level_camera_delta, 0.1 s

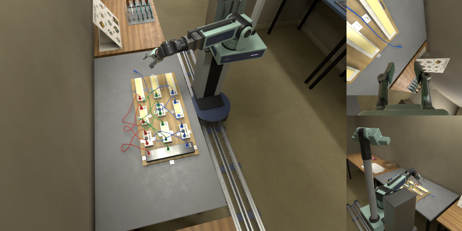R -162 884 960, -61 71 36, -69 -70 19, 49. Base. Camera 1096, 0 86 52, 100 0 0

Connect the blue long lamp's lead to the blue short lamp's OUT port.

R469514525517482488500 B500500500
